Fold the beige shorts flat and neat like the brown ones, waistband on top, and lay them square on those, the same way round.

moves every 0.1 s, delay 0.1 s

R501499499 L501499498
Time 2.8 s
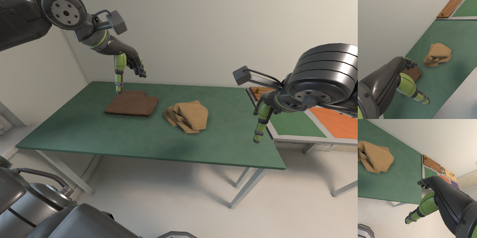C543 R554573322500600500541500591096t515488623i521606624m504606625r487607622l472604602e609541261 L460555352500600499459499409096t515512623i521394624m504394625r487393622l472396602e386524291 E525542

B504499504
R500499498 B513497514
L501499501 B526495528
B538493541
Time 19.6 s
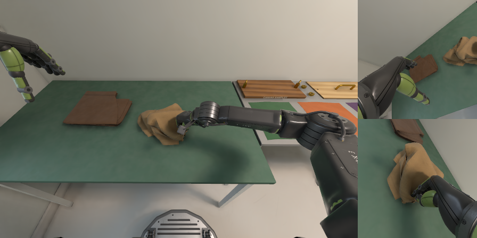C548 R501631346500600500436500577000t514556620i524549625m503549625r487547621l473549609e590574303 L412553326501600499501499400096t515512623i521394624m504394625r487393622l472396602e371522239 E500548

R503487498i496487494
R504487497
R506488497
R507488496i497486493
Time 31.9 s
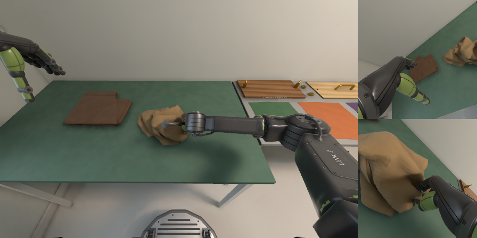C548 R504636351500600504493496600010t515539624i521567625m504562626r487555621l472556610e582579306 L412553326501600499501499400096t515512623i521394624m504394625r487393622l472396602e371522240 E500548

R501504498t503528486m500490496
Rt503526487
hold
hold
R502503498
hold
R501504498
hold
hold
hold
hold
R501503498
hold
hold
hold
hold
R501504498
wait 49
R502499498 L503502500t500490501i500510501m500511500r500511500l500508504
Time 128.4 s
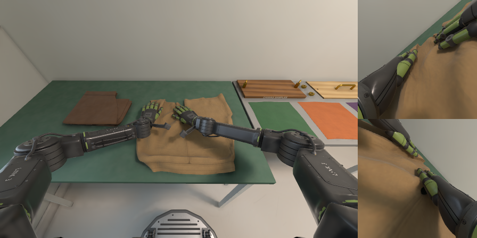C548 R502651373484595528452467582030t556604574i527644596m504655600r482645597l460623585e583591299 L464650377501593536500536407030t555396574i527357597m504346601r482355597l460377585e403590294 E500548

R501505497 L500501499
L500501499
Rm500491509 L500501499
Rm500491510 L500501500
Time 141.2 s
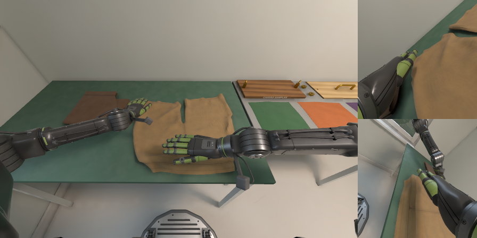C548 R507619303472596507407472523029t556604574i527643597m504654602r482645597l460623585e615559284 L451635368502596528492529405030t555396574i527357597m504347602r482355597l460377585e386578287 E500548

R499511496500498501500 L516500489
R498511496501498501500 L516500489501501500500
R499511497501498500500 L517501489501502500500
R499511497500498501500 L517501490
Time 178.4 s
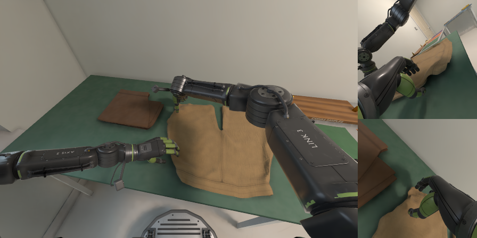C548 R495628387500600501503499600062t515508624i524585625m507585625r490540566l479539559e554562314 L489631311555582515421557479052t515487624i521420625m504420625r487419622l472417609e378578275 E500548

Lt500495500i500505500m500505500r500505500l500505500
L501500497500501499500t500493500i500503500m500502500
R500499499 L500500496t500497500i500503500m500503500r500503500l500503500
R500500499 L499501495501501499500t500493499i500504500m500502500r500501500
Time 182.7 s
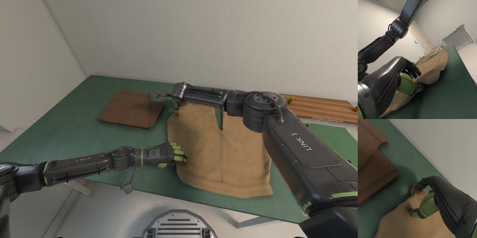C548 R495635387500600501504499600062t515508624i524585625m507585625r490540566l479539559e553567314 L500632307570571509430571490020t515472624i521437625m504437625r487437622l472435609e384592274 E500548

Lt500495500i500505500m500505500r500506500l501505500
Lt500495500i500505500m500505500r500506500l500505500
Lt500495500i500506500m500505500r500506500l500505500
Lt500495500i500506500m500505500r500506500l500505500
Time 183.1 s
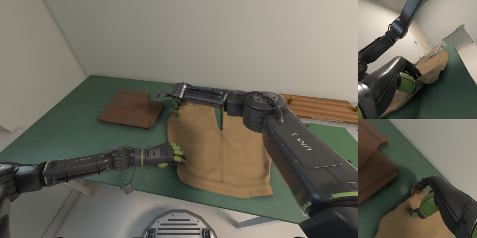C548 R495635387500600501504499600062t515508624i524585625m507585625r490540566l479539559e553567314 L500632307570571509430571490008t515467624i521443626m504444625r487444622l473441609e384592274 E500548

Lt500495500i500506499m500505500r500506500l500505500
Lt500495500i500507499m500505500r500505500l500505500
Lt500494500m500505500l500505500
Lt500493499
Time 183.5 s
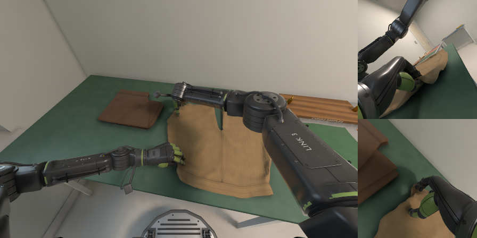C548 R495635387500600501504499600062t515508624i524585625m507585625r490540566l479539559e553567314 L500632307570571509430571490000t515463625i521448626m504449626r487451622l472448609e384592274 E500548

Lt501484495i499508497m501505497
Lt502472489i498514494m501508495
Lt504463482i497520491m501511494
L502499499
hold
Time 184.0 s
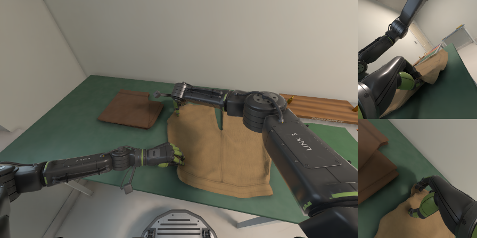C548 R495635387500600501504499600062t515508624i524585625m507585625r490540566l479539559e553567314 L500632307570571509430571490000t515462626i522450625m503452626r487453622l472451609e384592274 E500548

hold
hold
L501500499
L502500499
hold
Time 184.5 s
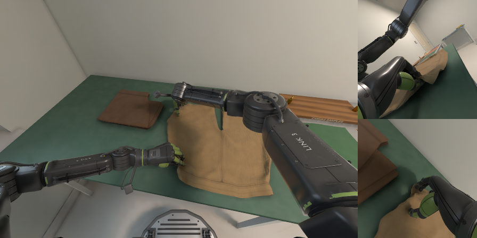C548 R495635387500600501504499600062t515508624i524585625m507585625r490540566l479539559e553567314 L500633307570571509430571490000t515462625i522450626m502453625r487453622l472451609e384592274 E500548

hold
L501499500
hold
L502499499
hold
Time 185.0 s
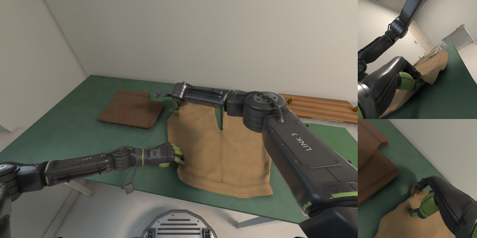C548 R495635387500600501504499600062t515508624i524585625m507585625r490540566l479539559e553567314 L500633307570571509430571490000t515462625i522450626m502453625r487453622l472451609e384593274 E500548

hold
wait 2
R501500499
R501501499
R501502499
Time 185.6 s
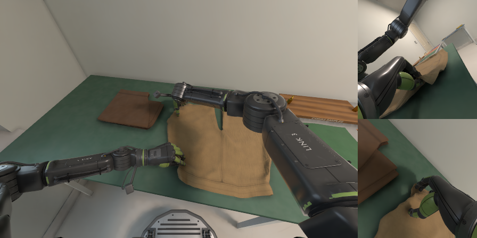C548 R495635387500600501504499600062t515508624i524585625m507585625r490540566l479539559e553567314 L500633307570571509430571490000t515462625i522450626m502453625r487453622l472451609e385593274 E500548

R500503499
R500503499
R501503499
Rt501500500
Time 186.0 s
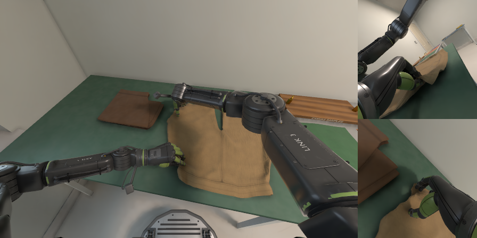C548 R495636387500600501504499600062t514508624i524585625m507585625r490540566l479539559e552568314 L500633307570571509430571490000t515462625i522450626m502453625r487453622l472451609e385593274 E500548

R501503498
hold
R501504499
hold
R501503498
hold
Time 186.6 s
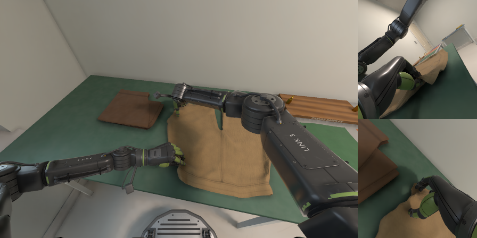C548 R495636387500600500504500600062t515508624i524585625m507585625r490540566l479539559e552568314 L500633307570571509430571490000t515462625i522450626m502453625r487453622l472451609e385593274 E500548

hold
Rt501506501i500495500m500495500
hold
Ri500495500m500495500
Rt501504500i500495500m500495500
Ri500495500m500495500
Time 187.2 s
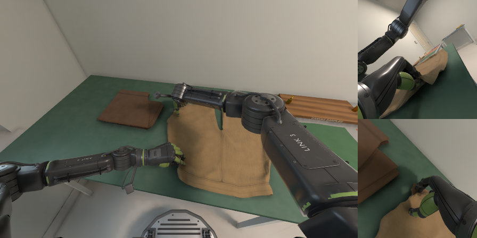C548 R495636387500600500504500600056t514510625i524581625m506581625r490540566l479539559e552568314 L500633307570571509430571490000t515462625i522450626m502453625r487453622l472451609e385593274 E500548

Ri500495500m500495500
Rt501499500i500495500m500495500
Ri500495500m500495500
Ri500495500m500495500
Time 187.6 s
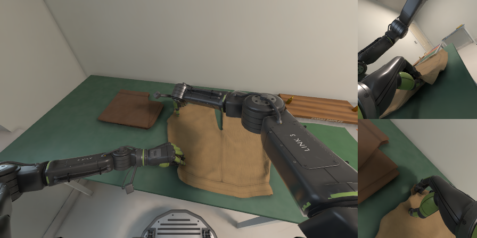C548 R495636387500600500504500600050t514509624i524574625m506574625r490540566l479539559e552568314 L500633307570571509430571490000t515462625i522450626m502453625r487453622l472451609e385593274 E500548

Ri500495500m500495500
Ri500495500m500495500
Ri500495500m500495500
Ri500495500m500495500
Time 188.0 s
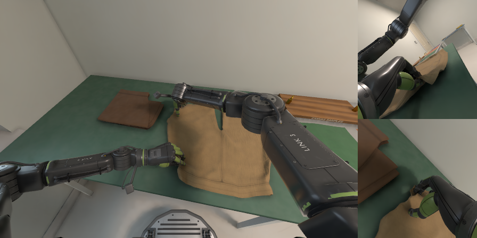C548 R495636387500600500504500600045t515508624i524568626m506568625r490540566l479539559e552568314 L500633307570571509430571490000t515462625i522450626m502453625r487453622l472451609e385593274 E500548

R501504498i500494500m500495500
Ri500494500m500494500
Ri500494500m500494500
Ri500494500m500494500
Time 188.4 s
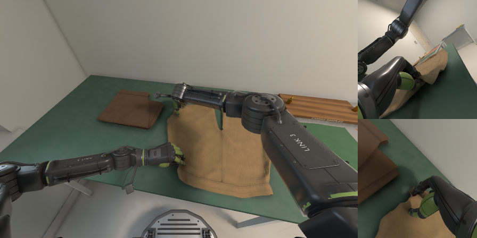C548 R495636387500600500504500600038t515508624i524561626m507562626r490540566l479539559e552568314 L500633307570571509430571490000t515462625i522450626m502453625r487453622l472451609e385593274 E500548

Ri500494500m500494500
Ri500494500m500494500
Ri500493499m500493499
Ri500493499m500493499
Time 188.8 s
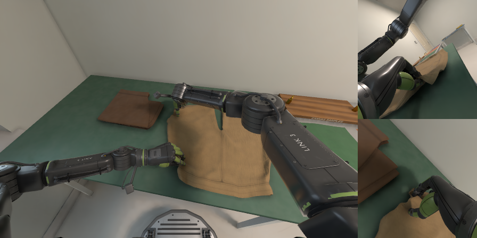C548 R495636387500600500504500600031t515508624i524554626m507555626r490540566l479539559e552568314 L500633307570571509430571490000t515462625i522450626m502453625r487453622l472451609e385593274 E500548

R501503498m500493499
Rt501512499i499498499m499497498
Rt501525497i497493497m499493495r500501498l500501498
R501504499t503536493i496488495m498488493r500500497l501500497
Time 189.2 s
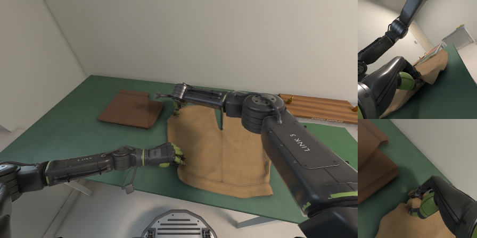C548 R495636387500600500504500600023t515510624i524547624m507548625r490540566l479539559e552568314 L500633307570571509430571490000t515462625i522450626m502453625r487453622l472451609e385593274 E500548

Rt503535491i496487494m498487493r500500497l501500497
Rt503528491m498489495r500500497l501500498
Rt503529491r500500497l500500498
R501503499t503530490r500500497l500500498
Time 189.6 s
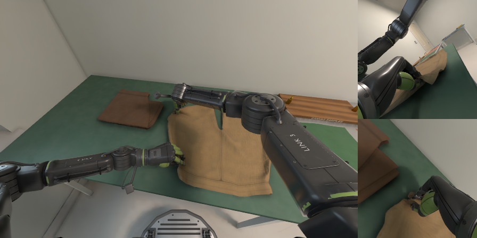C548 R495636387500600501504500600003t515524623i521542623m506542622r490540563l479539556e552568314 L500633307570571509430571490000t515462625i522450626m502453625r487453622l472451609e385593275 E500548

Rt503531490r500500497l500500498
Ri497490495r500500497l500501498
Rr500501497l500501498
Rt503531489l500501498
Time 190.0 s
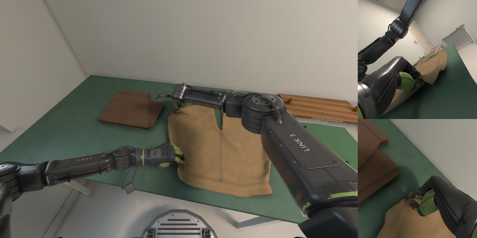C548 R495636387500600501504499600002t515525624i521542623m506543623r490540559l479540553e552568314 L500633307570571509430571490000t515462625i522450626m502453625r487453622l472451609e385593274 E500548

hold
Rr499501499l500501499
hold
Rr500502499
hold
hold
Rr499501500
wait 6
R501499499500500501500 L502497500501499501500
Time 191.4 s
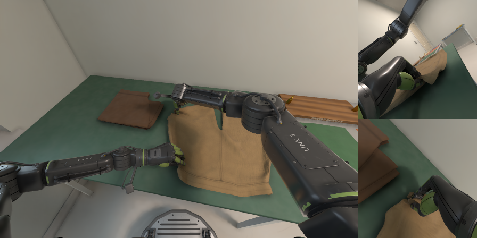C548 R495636387500600501504499600002t515525624i522542623m506543623r490543556l478541551e552568314 L500633307570571509430571490000t515462625i522450626m502453625r487453622l472451609e385593274 E500548

R502494499500500502500 L502494500501499502500
R504487498501500503500t503531489 L503491499500500503500
R505480498502500504500i496490495 L503489498500500503500
R507476498501500504500t503531489 L504487498501500504500
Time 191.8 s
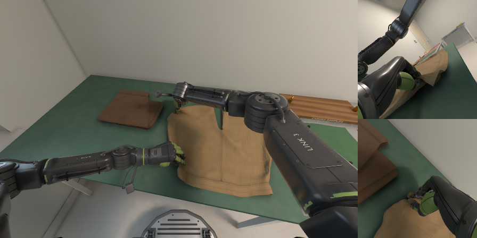C548 R496634386497600501504500600002t515525624i522543623m506543623r490543556l478541551e555567314 L501631307568572510428569490000t515462625i522450626m502453625r487453622l472451609e384590276 E500548

R508476497501500504500 L504487498501500505500
R508476497501500505500 L505486499501500505500
R509476497501500505500 L506487499501500504500
R510477497501500505500e518488498 L506487498501500504500
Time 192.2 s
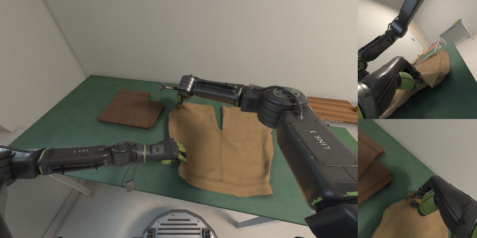C548 R498624386491600503504498600002t516526624i523543623m506543624r490543556l478541551e563563313 L502626307563577511424564491000t515462625i522450626m502453625r487453622l472451609e384582281 E500548

R510478498501500505500 L506488498501500505500
R510480497500500505500 L506489498501500505500
R511480497500500505500 L506489498501500505500
R512481497501500505500 L506489498501500505500
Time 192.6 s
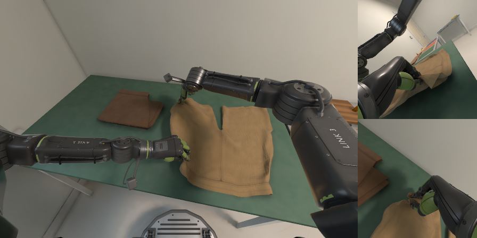C548 R502615385483599504504497600002t516526624i523543623m506543624r490543556l478541551e571558312 L504621307558581512420559492000t515462625i522450626m502453625r487453622l472451609e386573288 E500548

R513481497501500505500 L507489498501500505500
R514482496501500505500 L508490497501500505500
R515482496501500505500 L507490498501500506500
R516482496501500505500 L508490498501500506500
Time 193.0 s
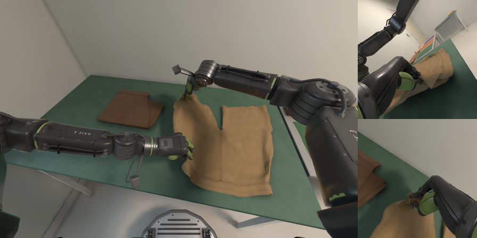C548 R507607384476597505504496600002t516526624i523543623m506543624r490543556l478541551e579556310 L507617306552585514415553493000t515461625i522449626m502453626r487453622l472451609e390563294 E500548

R517483496501500506500 L509491497501500505500
R518484496501500506500 L509491497500500505500
R519484496501500505500 L509491497501500506500
R519484495501500505500e519494489 L510491497501500506500e522470511
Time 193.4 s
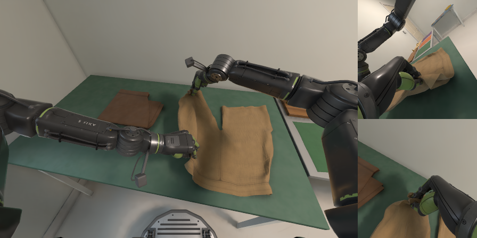C548 R514600383468594507505495600002t516526624i523543623m506543624r490543556l478541551e589555305 L510613306544588514411546493000t515461625i522449626m502452626r487453622l472451609e397552300 E500548

R520485495501500505500 L510491497501500505500e523471509
R521485495501500506500 L510492497501500505500e522474507
R521486495501500506500 L510493497501500505500
R520488495501500505500 L510493497501500505500
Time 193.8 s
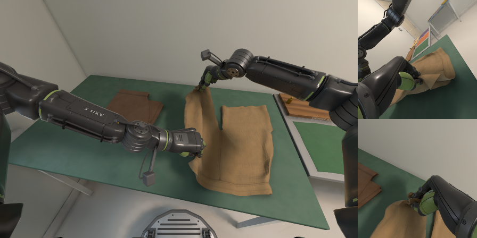C548 R523593381460591508506493600002t516526624i523543623m506543624r490543556l478541551e598553300 L514610305537592516408538494000t515461625i522449626m502452626r487453622l472451609e406539304 E500548

R518489496500500504500 L509494498501500505500
R514492496500500503500 L506496498501500504500
R510494497 L504497498
R504496498500500501500
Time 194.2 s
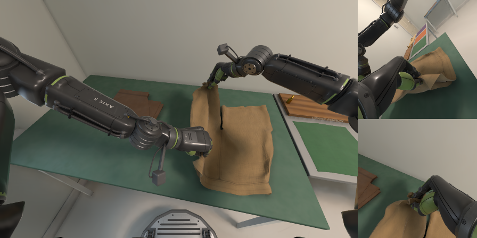C548 R530589380454589509506493600002t515526624i523543623m506543624r490543556l478541551e604553295 L517608304530594517405531494000t515461625i522449626m502452626r487453622l472451609e415531305 E500548

L500498499500500500500
hold
L499499499
R500499499
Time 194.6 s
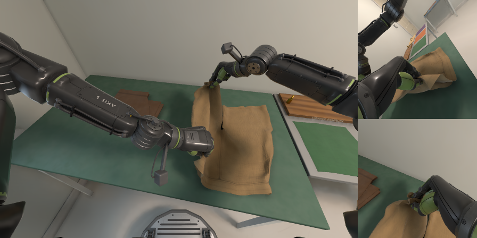C548 R532588380453588509506493600002t515526624i523543623m506543624r490543556l478541551e605553294 L518608304530594517405531494000t515461625i522449626m502452626r487453622l472451609e416530306 E500548

hold
hold
R498498499 L498499499
hold
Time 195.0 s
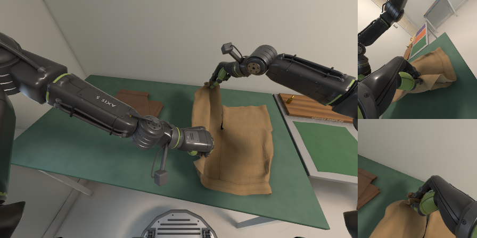C548 R532588380453588509506493600002t515526624i523543623m506543624r490543556l478541551e605554294 L518608304530594517405531494000t515461625i522449626m502452626r487453622l472451609e416530306 E500548

hold
hold
hold
hold
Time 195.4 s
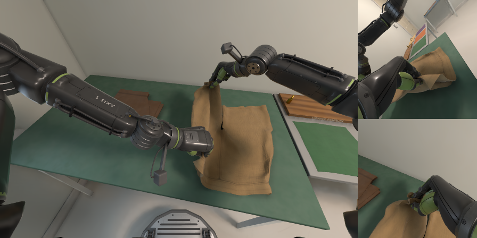C548 R532588380453588509506493600002t515526624i523543623m506543624r490543556l478541551e605553294 L518608304530594517405531495000t515461625i522449626m502452626r487453622l472451609e416530305 E500548

hold
hold
hold
hold
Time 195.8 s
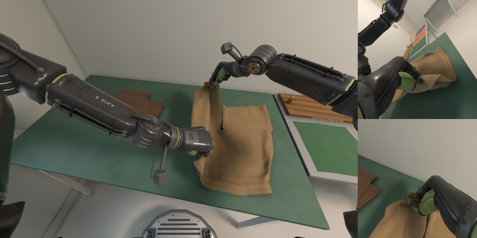C548 R532588380453588509506493600002t515526624i523543623m506543624r490543556l478541551e605553294 L518608304530594517405531494000t515461625i522449626m502452626r487453622l472451609e416530305 E500548

hold
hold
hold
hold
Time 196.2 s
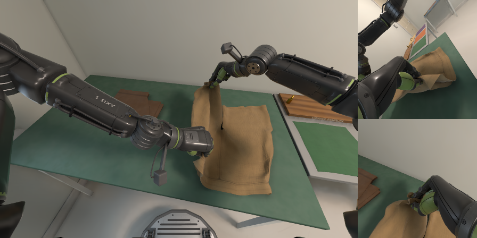C548 R532588380453588509506493600002t515526624i523543623m506543624r490543556l478541551e605553294 L518608304530594517405531494000t515461625i522449626m502452626r487453622l472451609e416530305 E500548

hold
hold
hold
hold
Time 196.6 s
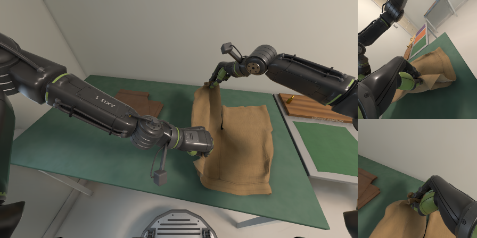C548 R532588380453588509506493600002t515526624i523543623m506543624r490543556l478541551e605553294 L518608304530594517405531494000t515461625i522449626m502452626r487453622l472451609e416530305 E500548

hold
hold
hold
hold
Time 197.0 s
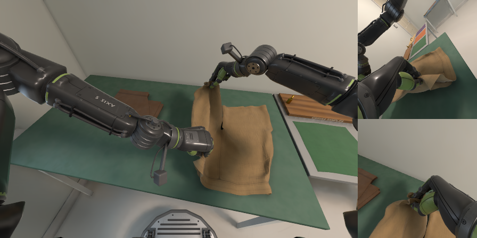C548 R532588380453588509506493600002t515526624i523543623m506543624r490543556l478541551e605553294 L518608304530594517405531494000t515461625i522449626m502452626r487453622l472451609e416530305 E500548

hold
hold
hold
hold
